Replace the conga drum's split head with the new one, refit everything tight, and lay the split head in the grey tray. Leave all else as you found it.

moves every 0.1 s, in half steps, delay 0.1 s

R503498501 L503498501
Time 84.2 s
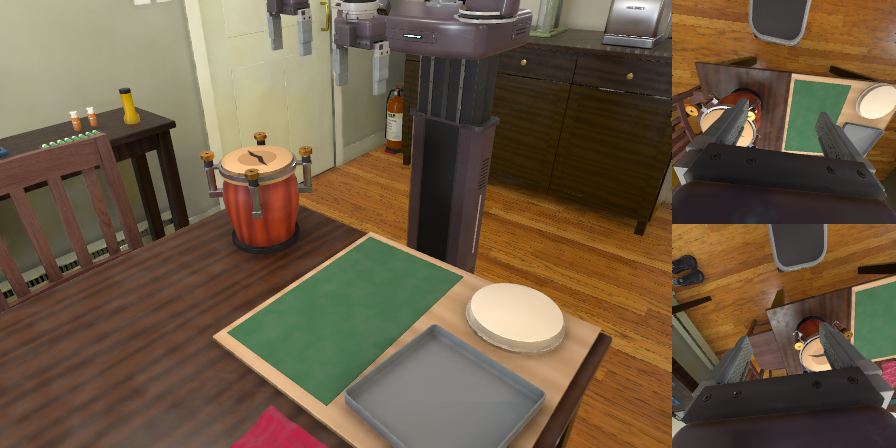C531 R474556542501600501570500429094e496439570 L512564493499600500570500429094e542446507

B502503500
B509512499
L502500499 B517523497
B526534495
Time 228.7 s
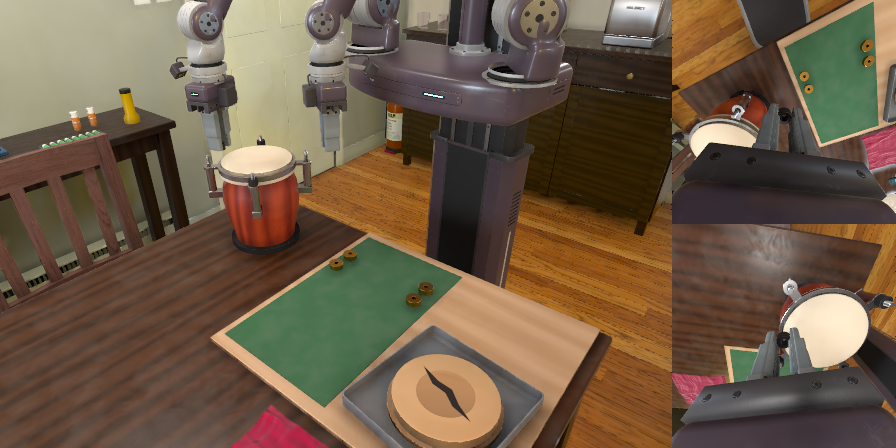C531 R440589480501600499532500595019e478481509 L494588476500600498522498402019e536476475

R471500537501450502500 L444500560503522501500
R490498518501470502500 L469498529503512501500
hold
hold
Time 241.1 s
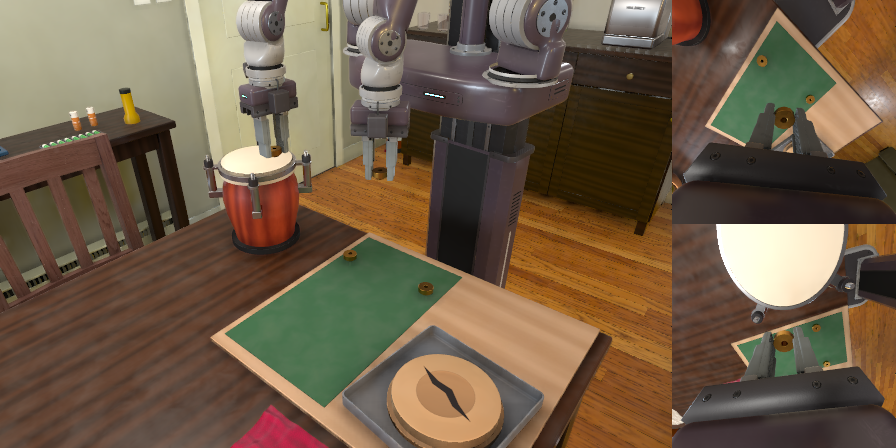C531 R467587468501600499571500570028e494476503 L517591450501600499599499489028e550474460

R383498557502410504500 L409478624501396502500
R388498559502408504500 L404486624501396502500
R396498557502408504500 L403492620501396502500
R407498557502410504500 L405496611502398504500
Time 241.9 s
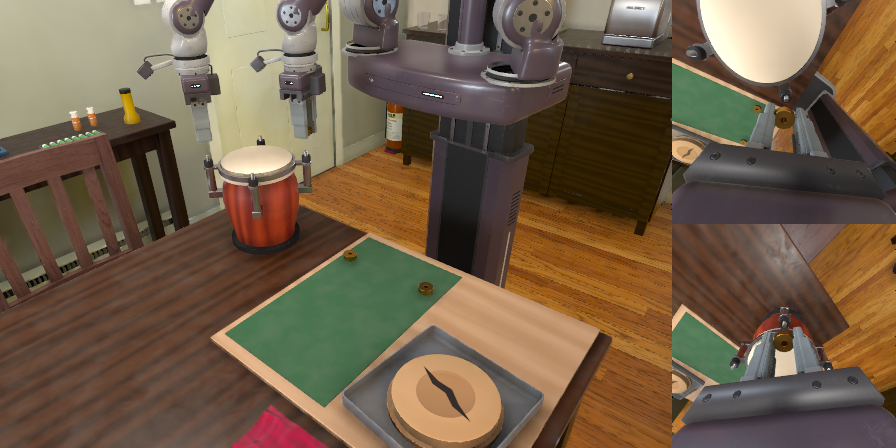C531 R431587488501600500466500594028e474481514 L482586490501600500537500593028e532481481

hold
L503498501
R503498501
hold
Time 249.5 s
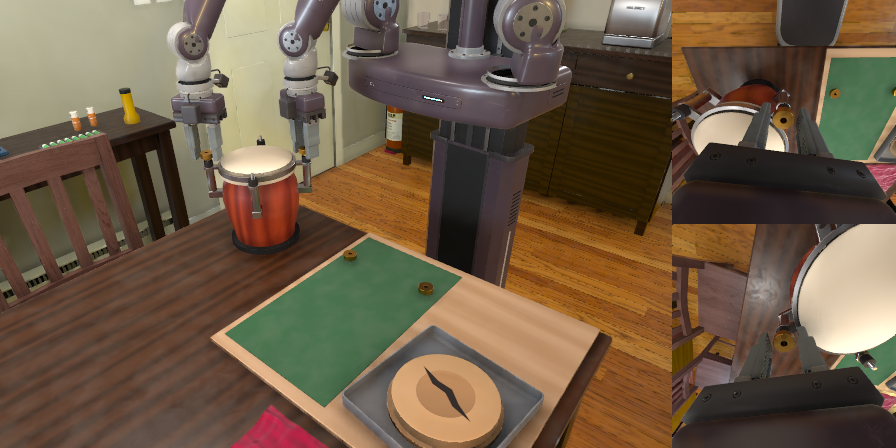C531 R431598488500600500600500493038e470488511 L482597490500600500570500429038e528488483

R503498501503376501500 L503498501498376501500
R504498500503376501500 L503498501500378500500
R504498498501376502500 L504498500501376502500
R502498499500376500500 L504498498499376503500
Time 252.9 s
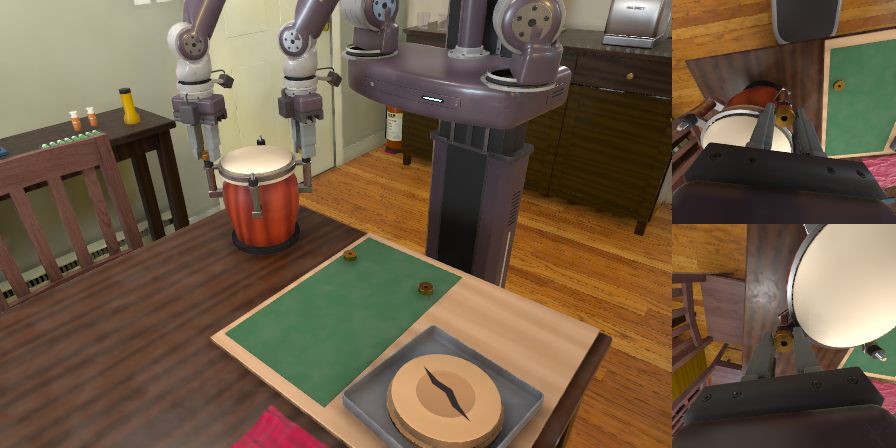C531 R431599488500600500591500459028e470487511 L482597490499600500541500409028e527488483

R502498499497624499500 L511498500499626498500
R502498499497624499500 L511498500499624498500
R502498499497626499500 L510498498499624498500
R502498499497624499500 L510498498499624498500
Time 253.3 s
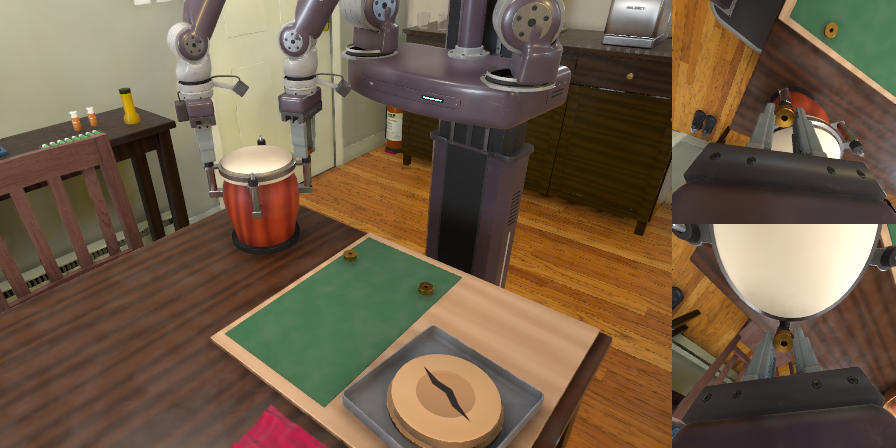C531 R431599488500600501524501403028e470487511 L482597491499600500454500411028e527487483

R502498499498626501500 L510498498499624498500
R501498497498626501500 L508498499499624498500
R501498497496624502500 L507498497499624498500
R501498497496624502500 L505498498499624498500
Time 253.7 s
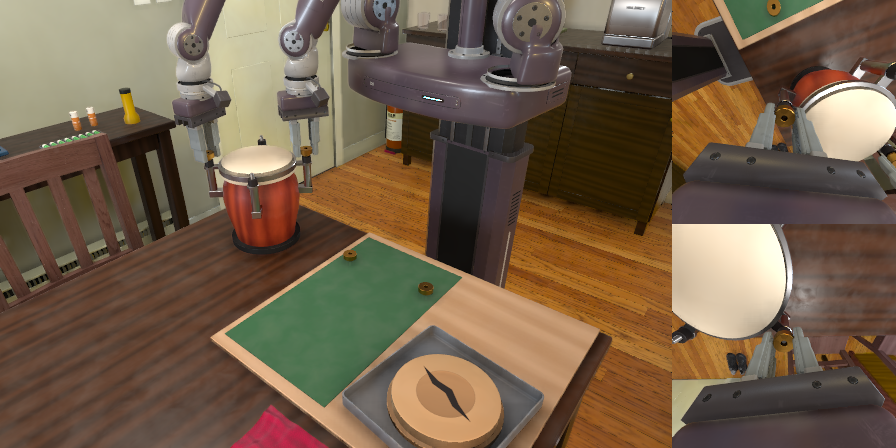C531 R432599488501600501439501421028e470487511 L482597491499600500402499481028e527487483

R501498497498626501500 L505498498499626498500
R501498497498626501500 L505498498499626498500
R501498497498624501500 L504498498499624498500
R501498497498624501500 L504498498500624500500
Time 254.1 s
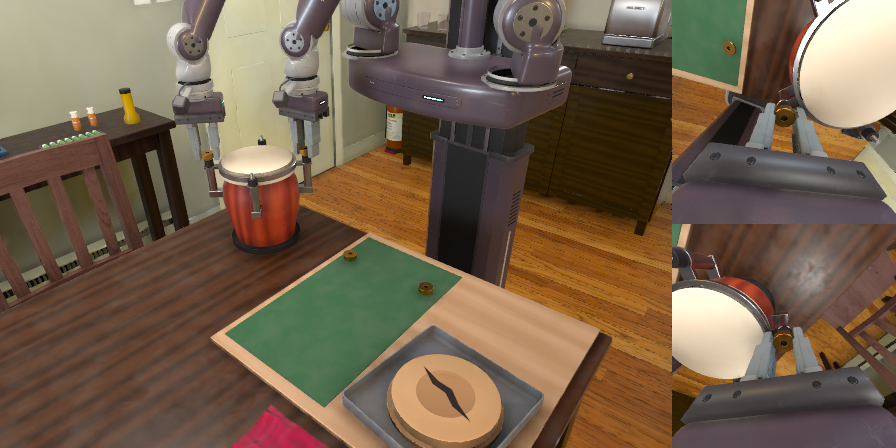C531 R432599488501600501401501488028e469488511 L483597490499600500417499556028e527487483

R501498497498624501500 L502498499500626500500
R501498497498598501500 L502498499500598500500
R501498497498552501500 L502498499500550500500
L502498499500514500500
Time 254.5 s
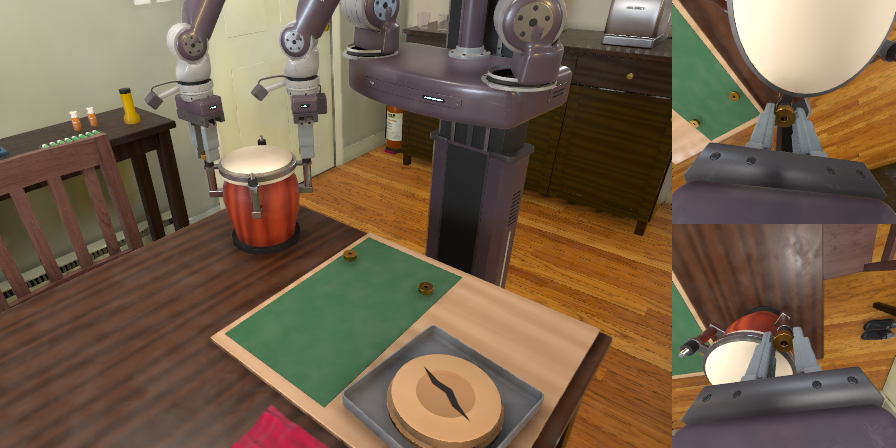C531 R432599488501600501427500568028e469488511 L483597490500600500490500599028e527487483

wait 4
L500498500
hold
hold
R501498497499494503511 L499498498500496500511
R501498497499482503500 L499498498500484500500
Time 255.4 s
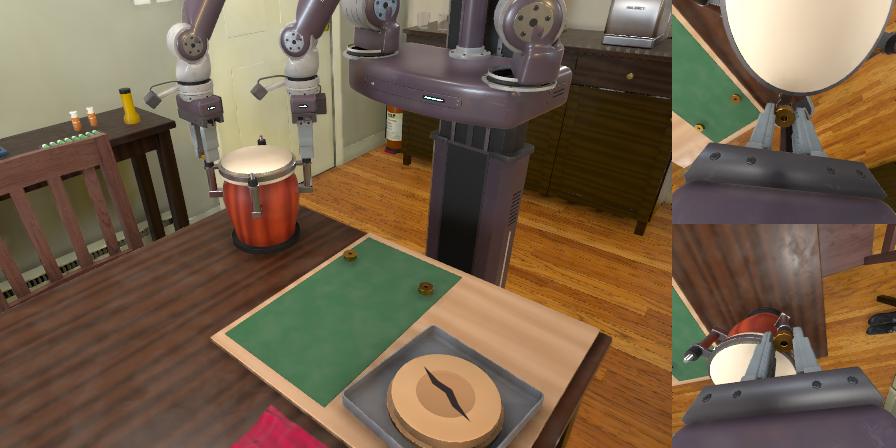C531 R432599488501600501428500570028e469488511 L483597490500600500492500600032e527487483

R504498498498444501500 L502498499500446500500
R504496500500404500500 L504498500498404501500
R504496500501384502500 L504498500498384501500
R504498500501380502500 L504498500498380501500
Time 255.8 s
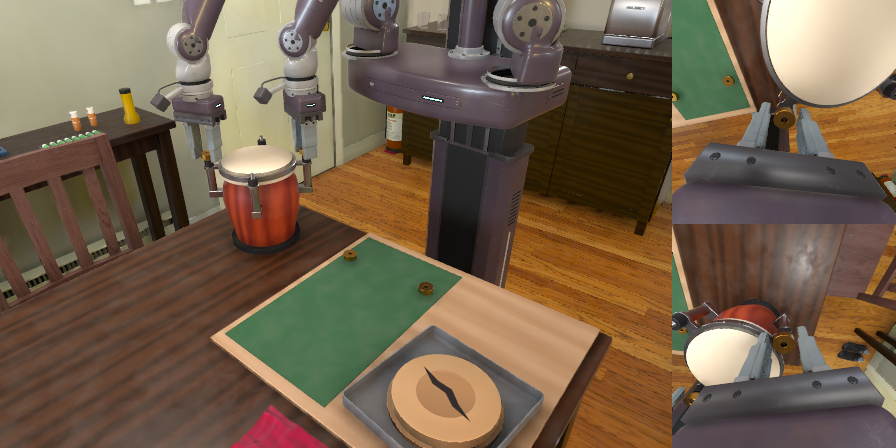C531 R431599488500600500404500528039e470487511 L482597490500600500447500585039e527487483

R503498501500380500500 L503498501500380500500
R503498501502380499500 L502498499500378500500
R502498499501380502500 L502498499500378500500
R504498498501378502500 L503498501498380501500
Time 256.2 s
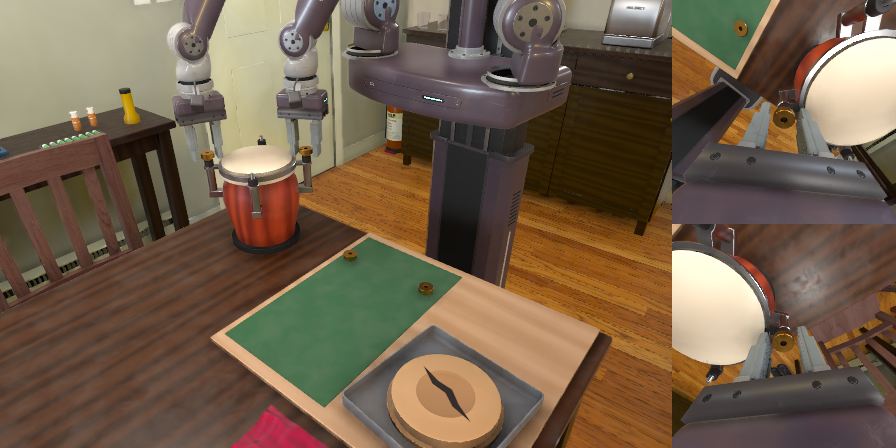C531 R431599488500600500416500445039e469487511 L482597490500600500401500514039e527487483

R504496500501378502500 L503498501498380501500
R503496501502378499500 L503498501500378500500
R503498501502380499500 L502498499500378500500
R502500499501380502500 L502498499500380500500
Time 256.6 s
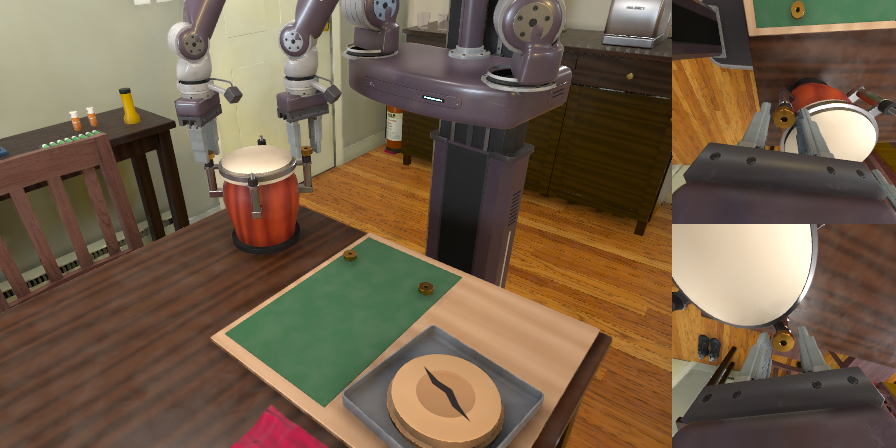C531 R431598488500600500488500401039e470487511 L482597490500600500426500433039e527487483

R502498499501378502500 L502498499500378500500
R502496499501378502500 L504498500500378500500
R503496501501380502500 L504498500498380501500
R503498501503380501500 L502498499498378501500
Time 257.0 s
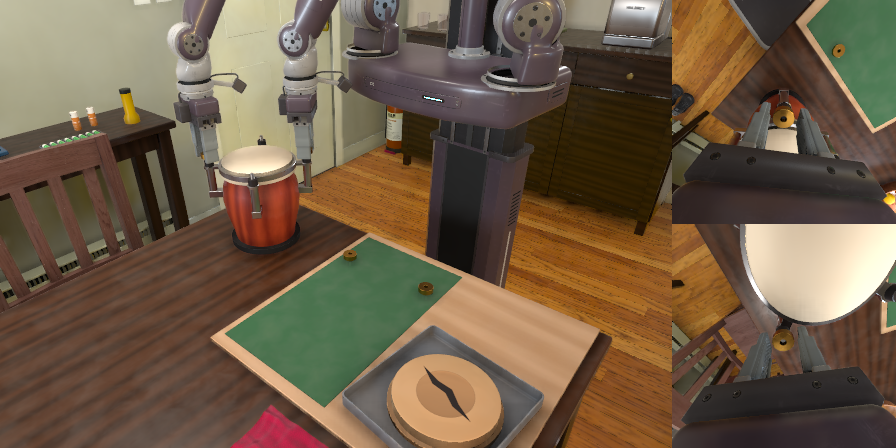C531 R431598488500600500569500427039e470487511 L482597490500600500504500400039e527487483

R504498500503380501500 L502498499500378500500
R504498498500380500500 L502498499500380500500
R502498499500378500500 L504498500500380500500
R503498501501378502500 L503498501498378501500
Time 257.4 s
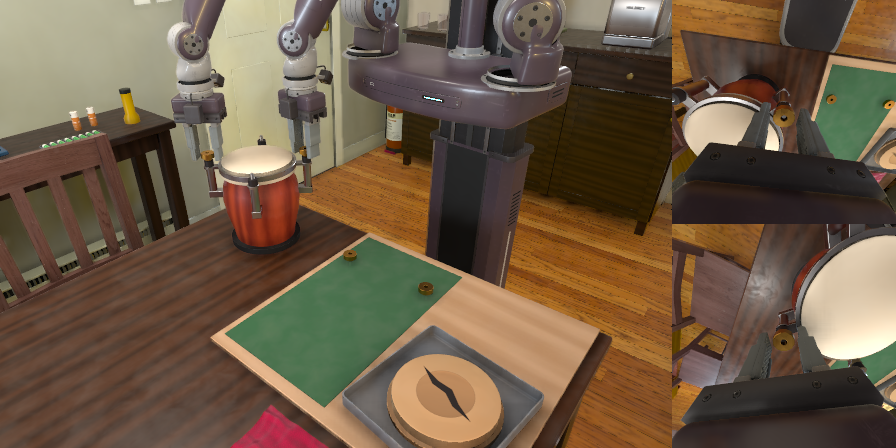C531 R432599488500600500600500505039e470487511 L482597490500600500579500438039e527487483

R503496501501378502500 L503498501498378501500
R502496499501380502500 L503498501498378501500
R502498499501380502500 L504498498501378502500
R502498499501380502500 L502498499501380502500
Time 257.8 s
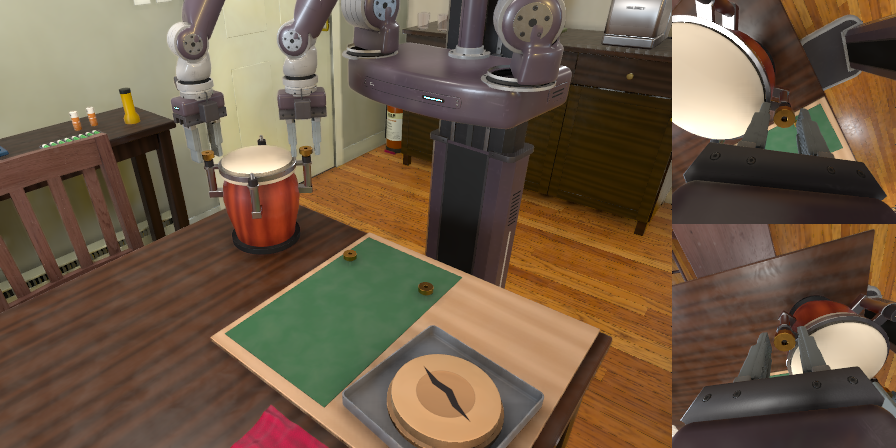C531 R431598488500600500560500580039e469487511 L482597490500600500598500522039e527487483

R504498500501378502500 L502498499498380501500
R503496501501386502500 L503498501498388501500
R503498501501428502500 L503498501500426500500
R502498499500472500500
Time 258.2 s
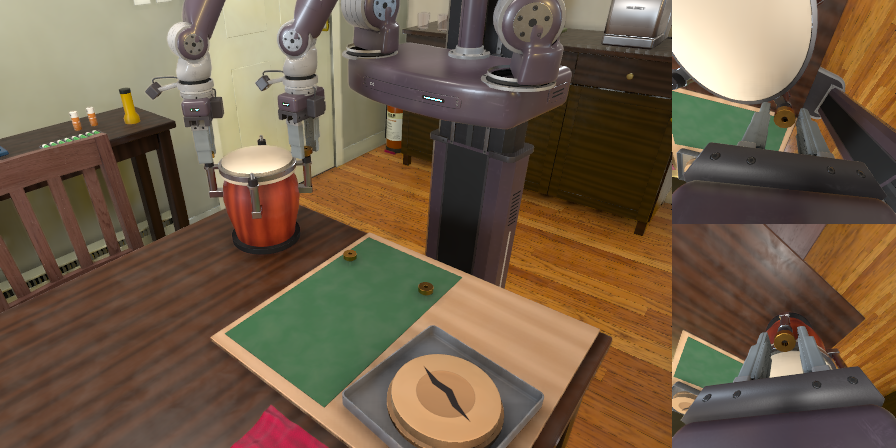C531 R431598488500600500483500598039e470487511 L482597490500600500552500586039e527487483

L504498498500496500500
hold
hold
hold
R504496500
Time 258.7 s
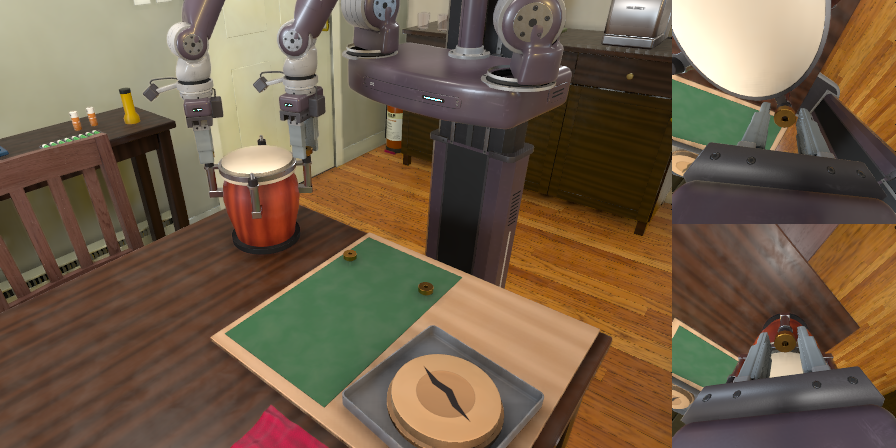C531 R431598488500600500477500597039e469487511 L482597490500600500547500588039e527487483

hold
hold
hold
R502498499500500500462 L503500501500500500462
hold
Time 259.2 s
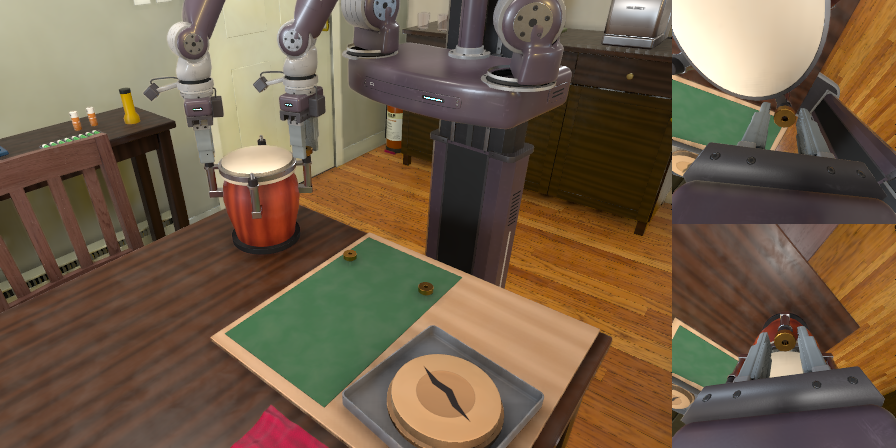C531 R432598488500600500478500597039e470487511 L482597490500600500547500588039e527487483

hold
hold
R504498500500526500500 L502498499501526502500
R504498500500574500500 L502498499501572502500
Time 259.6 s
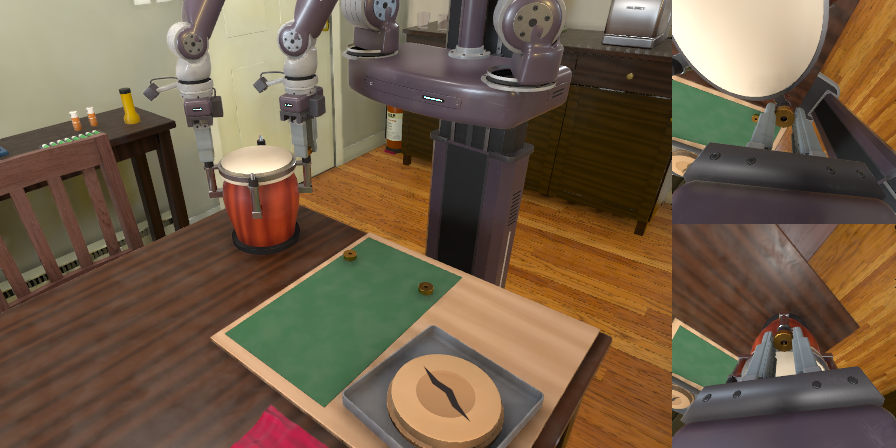C531 R431598488500600500478500597026e470487511 L482597490500600500547500588026e526487483

R504498500500608500500 L502498499500608500500
R504498498500620500500 L503498501501620502500
R504498498498622501500 L503498501503622501500
R504498498497622499500 L503498501502622499500
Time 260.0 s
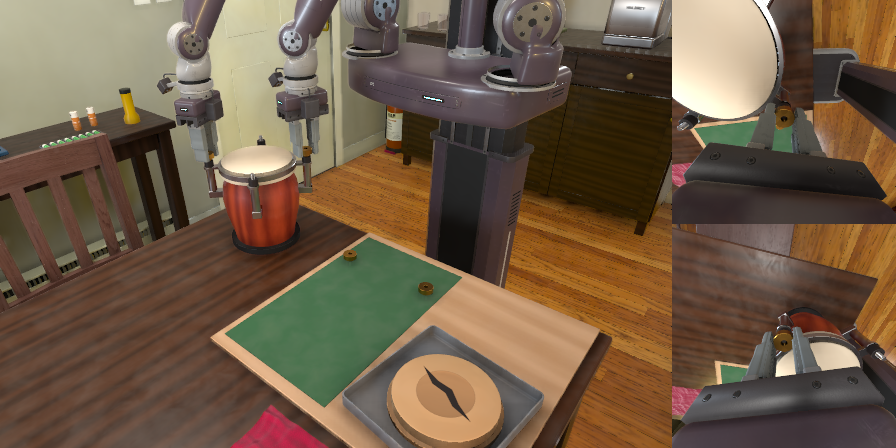C531 R431598488500600500542500591026e470487511 L482597490500600499591500541026e527487483

R504498498497622499500 L504498500502622499500
R504498498497622499500 L504498500502622499500
R504498498497622499500 L504498500502622499500
R504498498496622500500 L504498500502622499500
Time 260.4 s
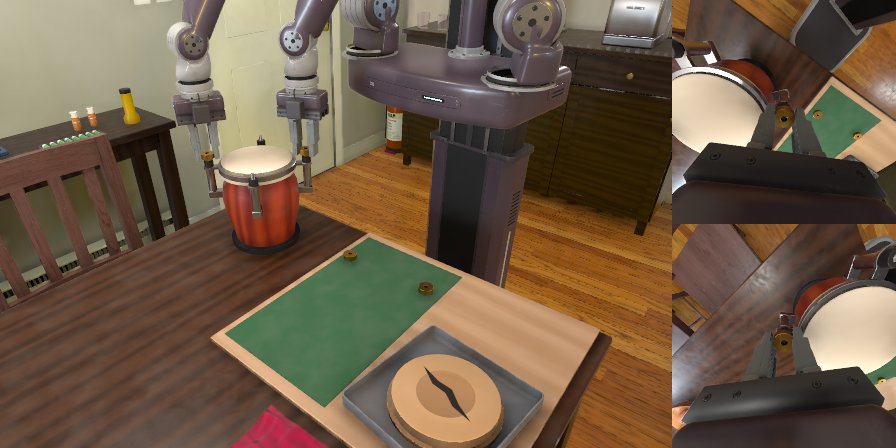C531 R431598488500600501597500525026e470487511 L482597490499600499590500456026e527487483

R502498499496622502500 L504498500501622497500
R502498499496622502500 L504498500501622497500
R502498499498622501500 L504498500501622497500
R502498499498622501500 L504498500501622497500
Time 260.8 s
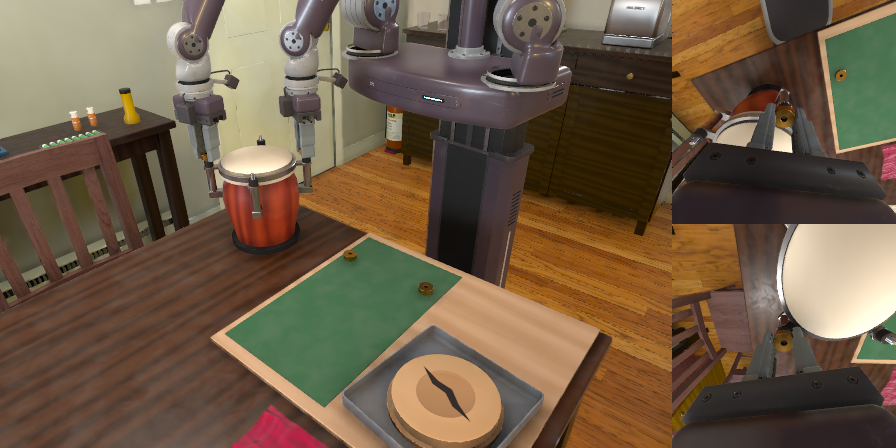C531 R432598488500600501581500442026e470487511 L482597490499600499524500403026e527487483

R502498499498620501500 L504498500501622497500
R502498499496622502500 L504498498501624497500
R502498499496622502500 L504498498498622496500
R502498499498622501500 L504498498499622498500
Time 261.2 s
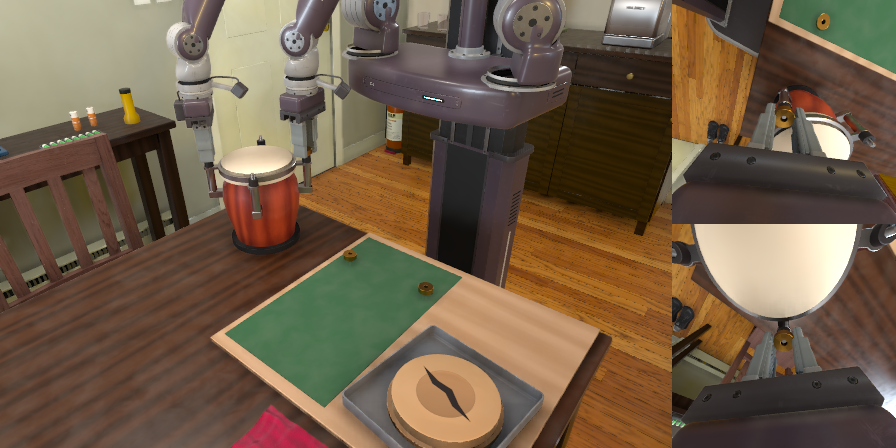C531 R432598488500600501507501400026e469487510 L482597490499600500440499420026e527487483

R502498499498622501500 L504498500499622498500
R502498499496622502500 L504498500499622498500
R502498499496620502500 L504498500499622498500
R502498499496622502500 L504498500499622498500
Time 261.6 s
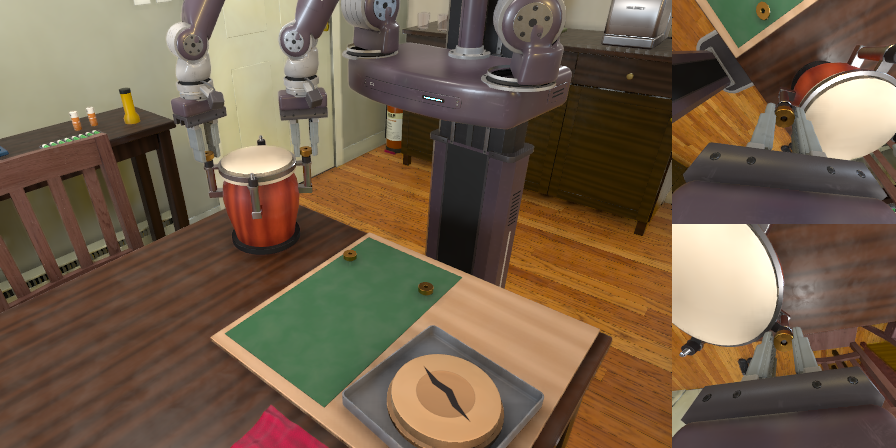C531 R432598488501600501428501431026e469487510 L482597490499600500400499495026e527487483

R502498499496622502500 L504498500499622498500
R502498499496622502500 L504498498499624498500
R503498501496622502500 L504498498499622498500
R503498501499622503500 L504498498499622498500
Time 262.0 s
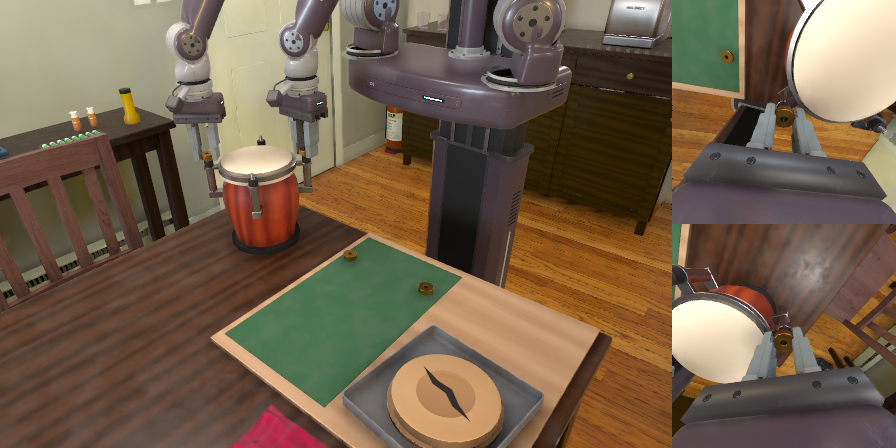C531 R431599488501600501401501511026e469487511 L482597490499600500433499574026e526487483

R504498498499596503500 L503498501500596500500
R504498498499550503500 L503498501500550500500
hold
hold
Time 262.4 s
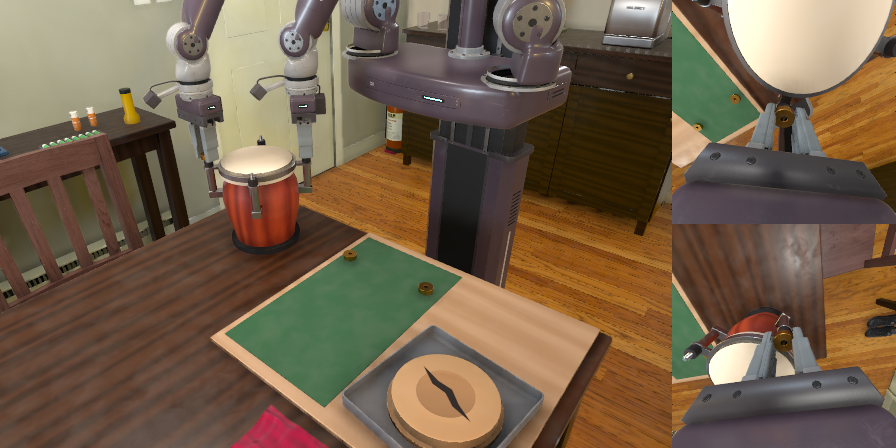C531 R431599488501600500428500569026e469487511 L482597490500600500492500600026e526487483

hold
R504498500499498503512 L503498501500500500512
hold
hold
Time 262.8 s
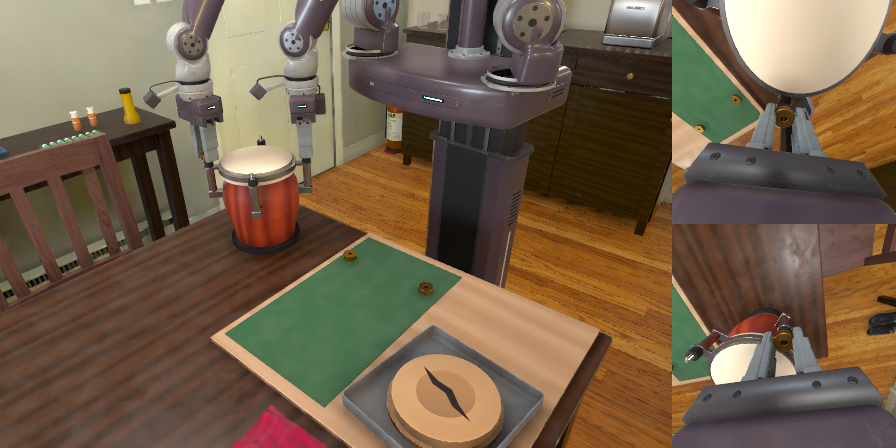C531 R432599488501600500428500570038e469487511 L482597490500600500493500600028e526487483

hold
R502498499500498500500 L504498498500496500500
R502498499500494500500 L504498498500492500500
R502498499500466500500 L502498499500466500500
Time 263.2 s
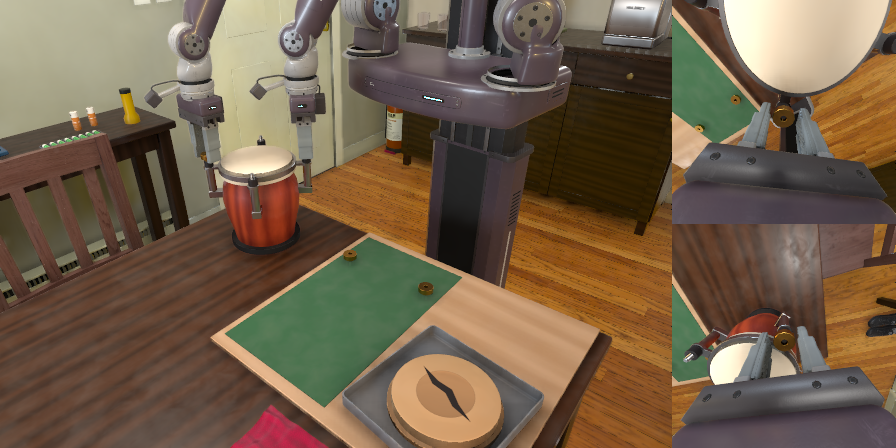C531 R432599488500600500428500569038e469487511 L482597490500600500492500600038e526487483

R503498501501422502500 L503500501498422501500
R503498501501390502500 L503500501498390501500
R503496501503380501500 L504498500500378500500
R502496499503378501500 L502498499500376500500
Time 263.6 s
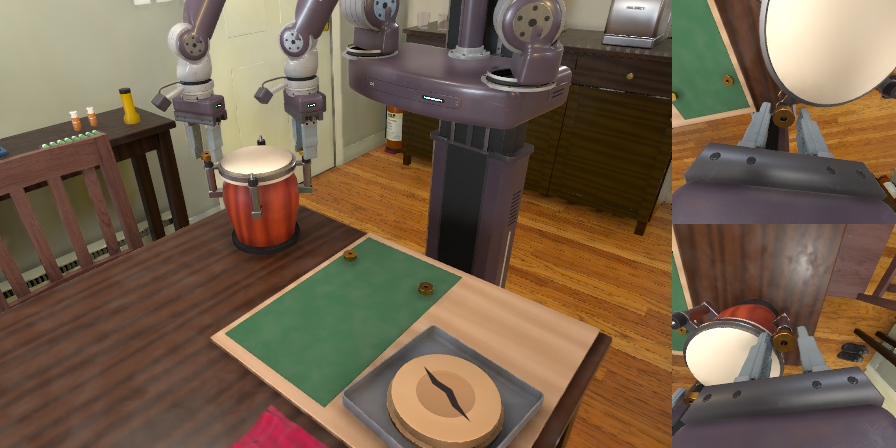C531 R431599488500600500408500538038e469487511 L482598490500600500456500590038e526487483

R504498498500378500500 L502498499500376500500
R504498498500376500500 L503498501500376500500
R503498501501376502500 L503498501500376500500
R503498501501378502500 L503498501497376499500
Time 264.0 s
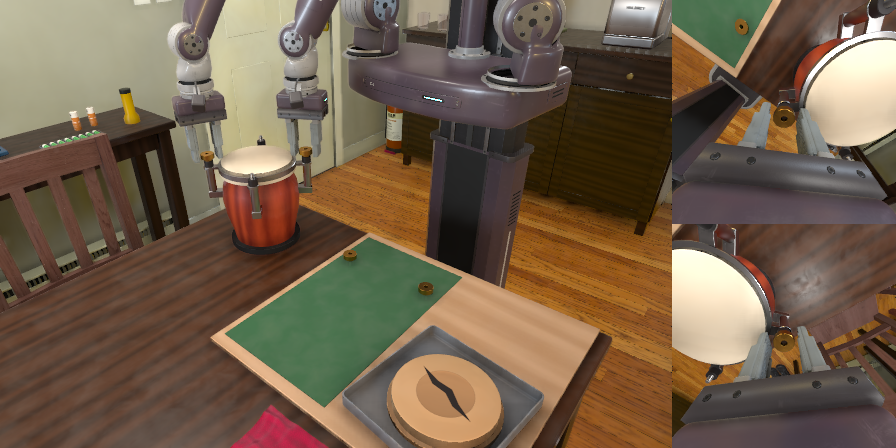C531 R432599488500600500417500444038e469487511 L482597490500600500401500511038e526487483

R503498501503378501500 L504500500497376499500
R503498501503378501500 L503498501500376500500
R504498498502378499500 L502498499501378502500
R504498498500378500500 L502498499498378501500
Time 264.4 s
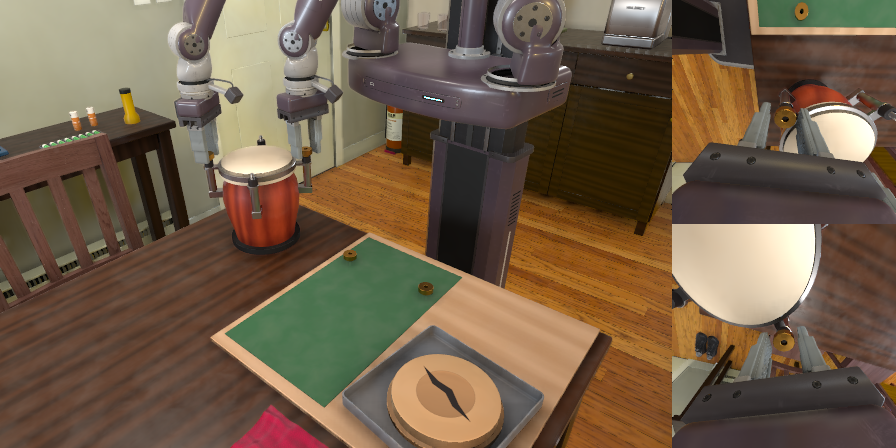C531 R431599488500600500491500400038e470487511 L482598490500600500429500429038e526487483

R502498499501378502500 L504500500498376501500
R503498501501404502500 L503498501500402500500
R503498501500450500500 L502498499500450500500
R503498501500486500500 L502498499
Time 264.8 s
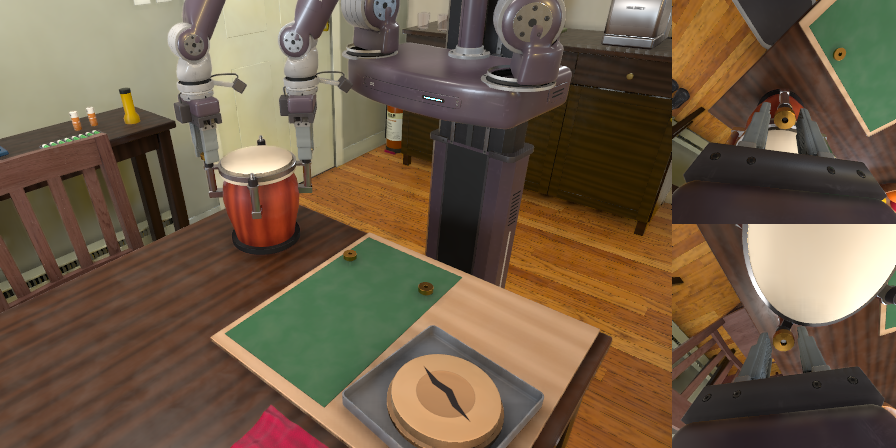C531 R431599488500600500567500426038e469487511 L482598490500600500504500400038e526487483

hold
hold
R504496500500500500462 L503498501501500502462
hold
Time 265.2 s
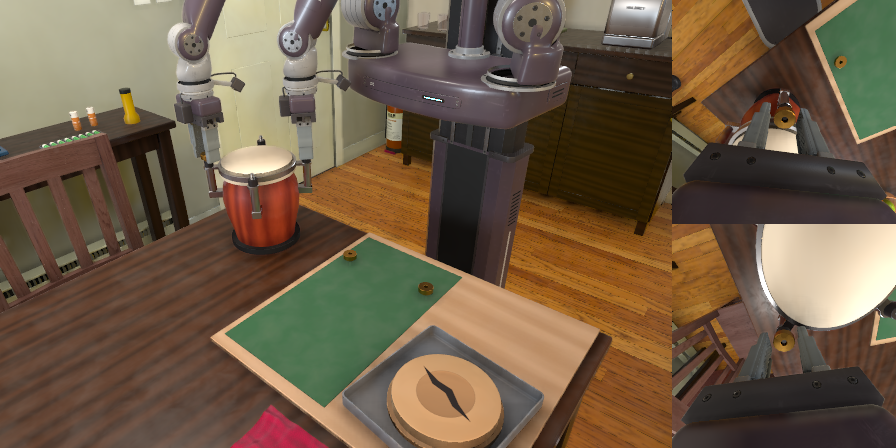C531 R431599488500600500571500430038e469487511 L482598490500600499510499401038e526487483

hold
R502498499
R502498499500522500500 L502498499500522500500
R502498499500558500500 L502498499500558500500
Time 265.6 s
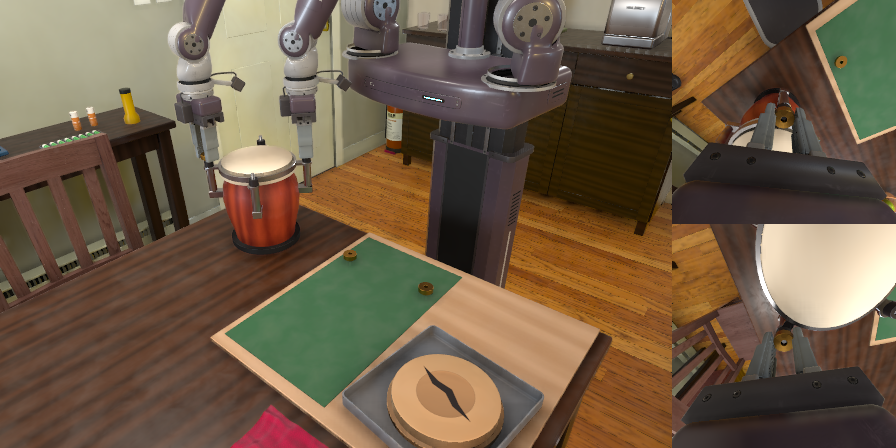C531 R432598488500600500572500430026e469487511 L482598490500600500510500401026e526487483

R502498499500586500500 L502498499502584499500
R502498499500596500500 L502498499502594499500
R502498499500596500500 L503498501502594499500
R502498499499598498500 L503498501502596499500
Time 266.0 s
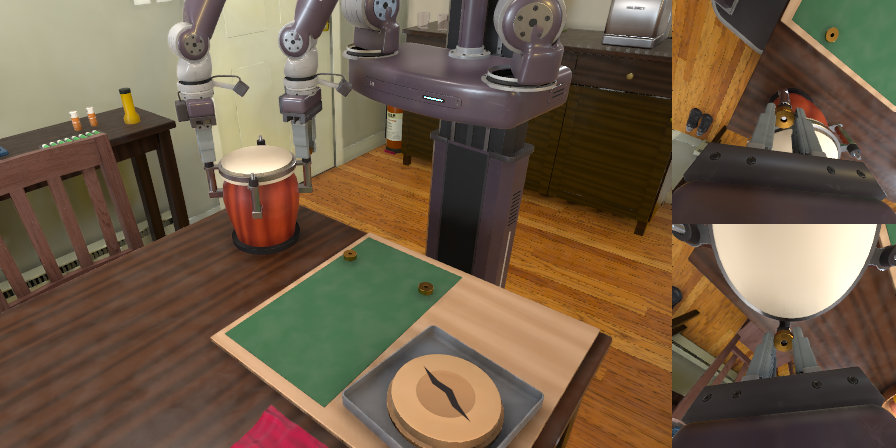C531 R432599488500600500535500406026e469487511 L482598490500600499468499405026e526487483

R502498499499576498500 L503498501502576499500
R502498499498540501500 L503498501502540499500
R502498499498514501500
hold
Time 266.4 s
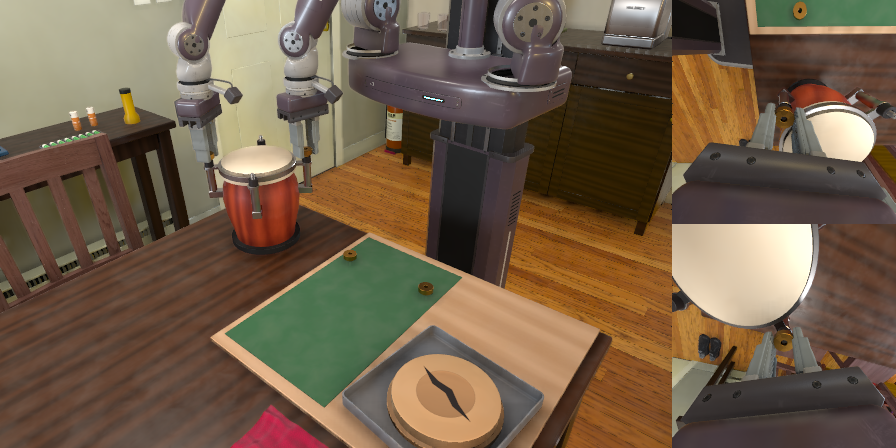C531 R432599488500600501477501403026e469487511 L482598490500600499421499439026e526487483

hold
R502498499498536501500 L503498501502534499500
R502498499498568501500 L503498503502568499500
R502498499497582499500 L503498503502584499500
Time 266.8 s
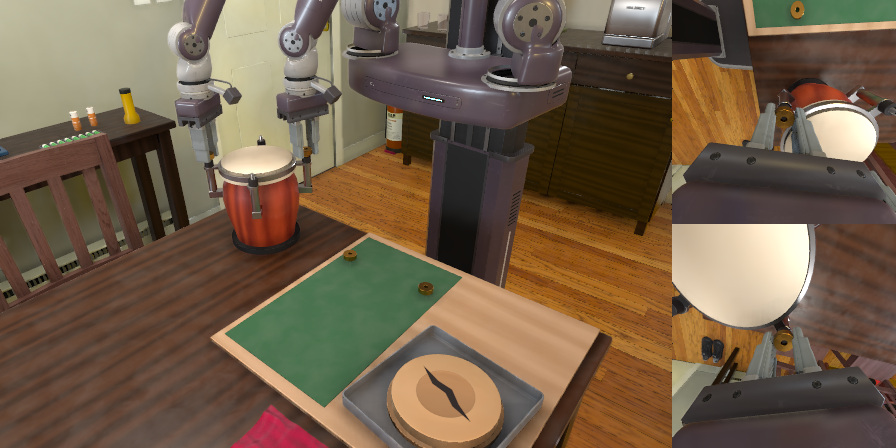C531 R432599488500600501475500403026e469487511 L482598490500600499419499441026e526487483

R504500498497580499500 L503498503502580499500
R503498497498554501500 L503498503500554500500
R503498497
hold
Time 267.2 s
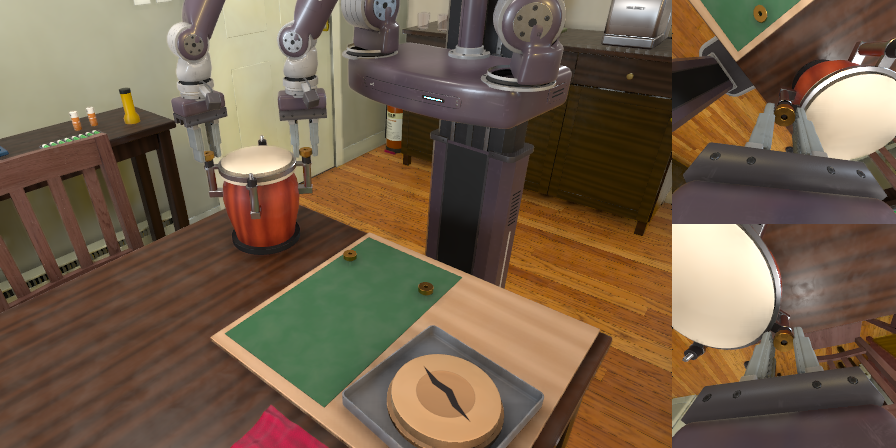C531 R432599488500600501429501430029e469487511 L482598490500600499400500492028e526487483

R501498497498504501500
R501498497498504501514 L503498501502502499514
hold
hold
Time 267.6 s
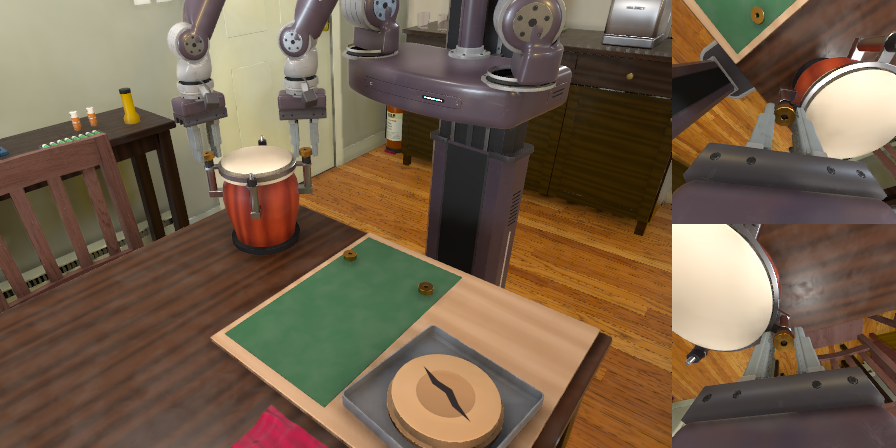C531 R431598488500600500427500432042e469487511 L482598490500600499400500494039e526487483

hold
hold
R504492500 L504494500
R504486500 L504486500
R504478498 L503478501
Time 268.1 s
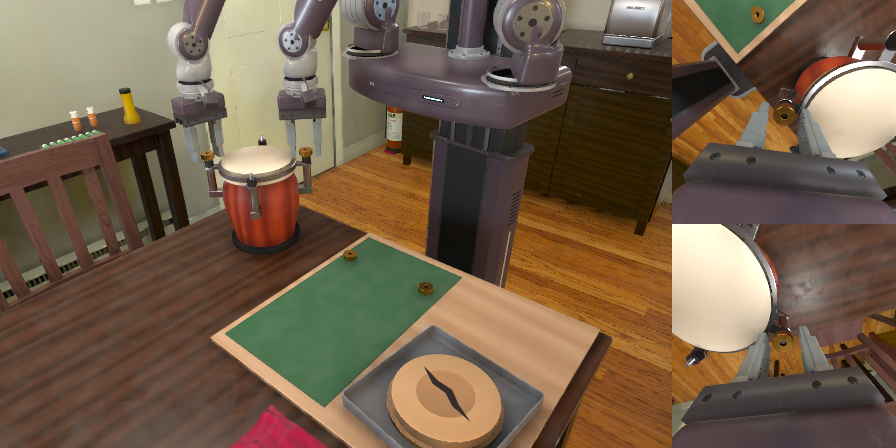C531 R431599488500600500426500432042e470487511 L482598490500600500400500494042e526487483

R504472498500498500500 L505472498501496502500
R511464495500488500500 L523468488500476500500
R521460488500476500500 L543468474500448500500
R545468478500462500500 L565476455500418500500
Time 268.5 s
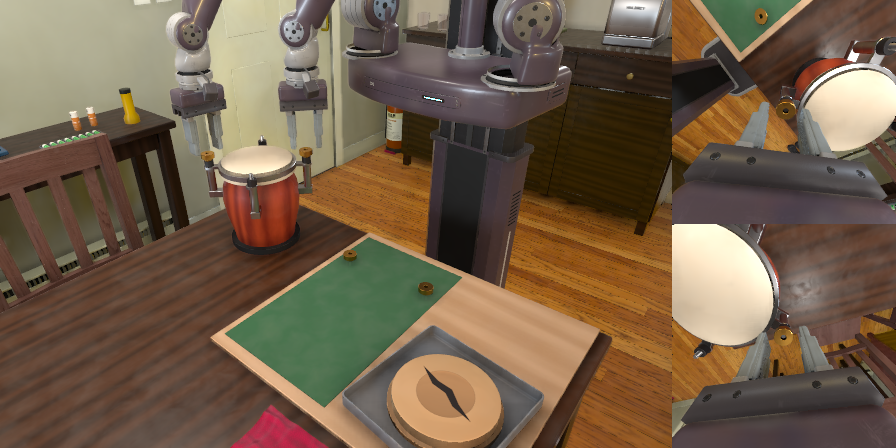C531 R432593487500600500429500430042e472483512 L484592489500600500401500488042e529483482

R568482472500450500500 L580488438500398500500
R581494470502446499500 L586498428499388498500
R584498471502446499500 L584502427499386498500
R584500471500446500500 L581506426499384498500
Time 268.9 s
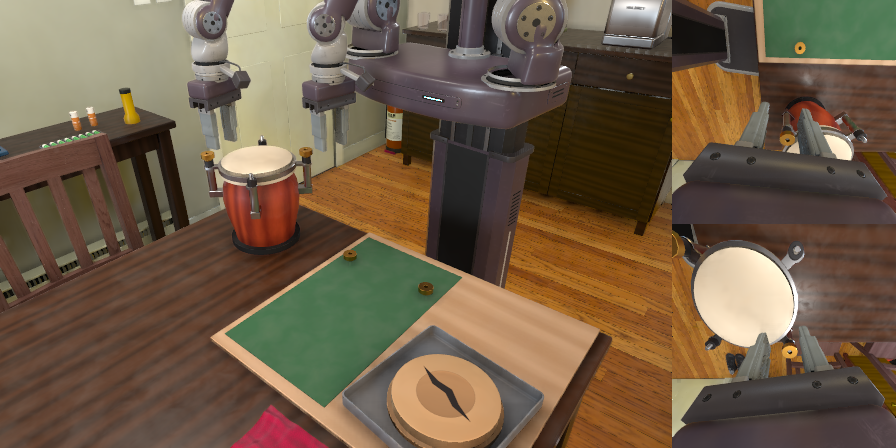C531 R444589482500600500455500411042e479478510 L498589478499600501430500429042e538475475

R587500474500446500500 L578508425499384498500e537488461
R591500474500446500500 L576512426497386499500e535496460
R596498474499444498500 L575516427497386499500
R598498474499446498500 L570520427499392498500
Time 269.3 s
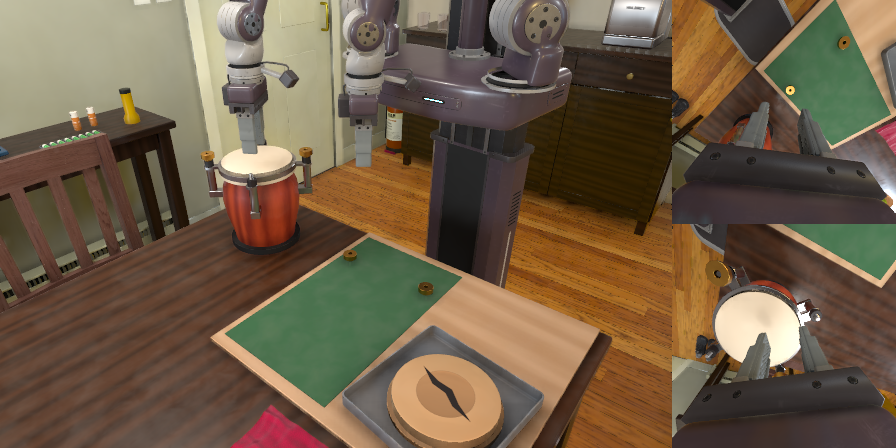C531 R459589477499600500487500401042e489475507 L512591464499600501495501400042e546472467

R601504472501446497500 L568526426499400498500
R605522470502446499500 L567534424499424498500
R610544471499446498500 L566546422497450499500
R601574472499446498500 L563562426497476499500
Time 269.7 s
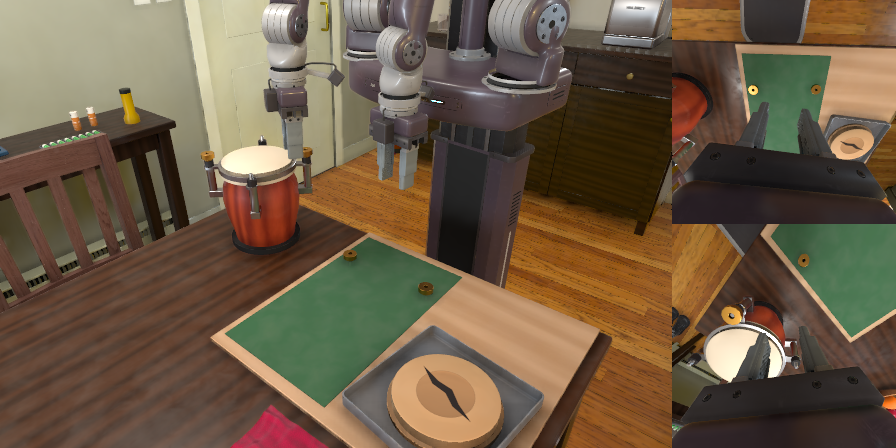C531 R482591470499600501531501405042e500474503 L528597447499600501568501426042e549474456

R585600475499446498500 L559578432497492499500
R566622477499450498500 L549594443
R550630480499456498500 L538606459
R535630484499470498500 L522610477
